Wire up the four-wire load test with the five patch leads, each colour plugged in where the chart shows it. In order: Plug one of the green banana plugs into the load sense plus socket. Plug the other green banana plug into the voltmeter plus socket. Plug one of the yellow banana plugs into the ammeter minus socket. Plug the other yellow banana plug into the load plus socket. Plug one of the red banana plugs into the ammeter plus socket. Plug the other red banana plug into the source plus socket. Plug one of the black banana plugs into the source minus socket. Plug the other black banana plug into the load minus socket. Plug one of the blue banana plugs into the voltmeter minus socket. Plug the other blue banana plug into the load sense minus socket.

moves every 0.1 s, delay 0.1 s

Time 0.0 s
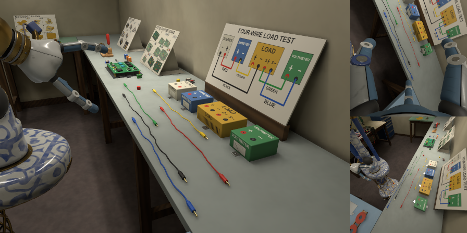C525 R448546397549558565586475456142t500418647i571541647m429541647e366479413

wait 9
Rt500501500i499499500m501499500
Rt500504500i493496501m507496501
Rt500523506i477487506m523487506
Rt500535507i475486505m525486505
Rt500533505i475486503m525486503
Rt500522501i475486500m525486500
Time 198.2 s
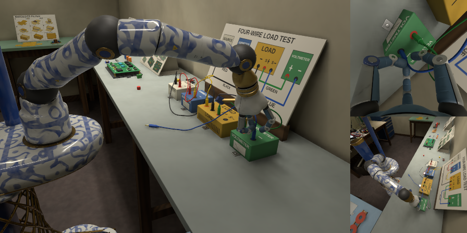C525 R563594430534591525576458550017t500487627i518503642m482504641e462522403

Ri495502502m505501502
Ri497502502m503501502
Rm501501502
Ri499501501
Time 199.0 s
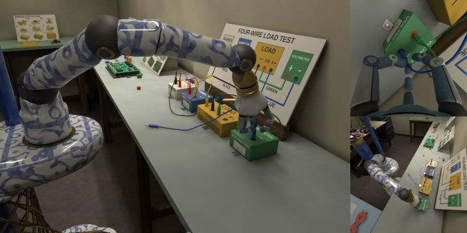C525 R563594430534591525576458550016t500487628i515508646m485508646e462522403

hold
hold
hold
R497490497
R492479494502501500500
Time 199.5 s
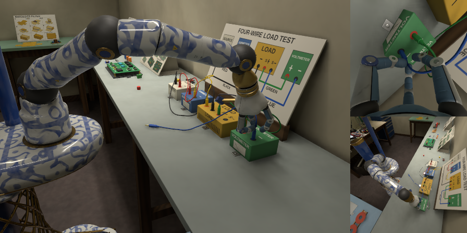C525 R563594430534591525576458550015t500487628i515508646m485508646e462522403

R481475487508503499500
R470477479514504500500
R460481472519505502500
R455485473523506506500
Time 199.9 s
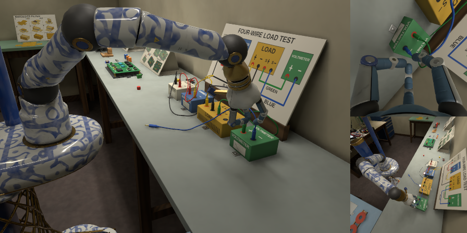C525 R554584423536586535578451540015t500487628i515508646m485508646e453516396

R458492488525506511500e471510463
R465501505525505516500
R471508519523503520500
R475511526520502524500
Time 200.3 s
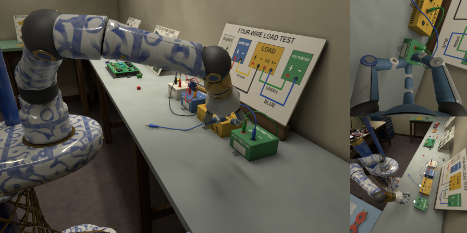C525 R537582421527575560588456516015t500487628i515508646m485508646e440518381

R477511529516501527500
R477511529512501529500
R477512529507500530500
R478511529503499530500
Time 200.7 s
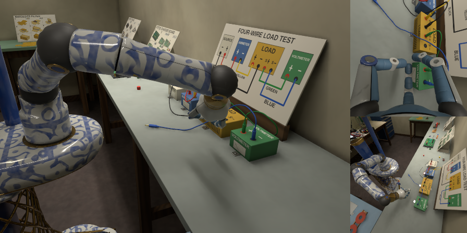C525 R526586434501566575599491507015t500487628i515508646m485508646e446524381

R479511529499498530500
R479510528496498529500
R479510528492498529500e524507524
R479510529488498528500e523507526
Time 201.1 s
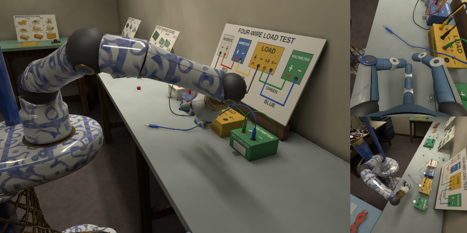C525 R516591446471562573594534508015t500487628i515508646m485508646e456527389

R480510529485498526500e522504530
R479510529483497524500
R478512529481497522500
R478514529479497520500
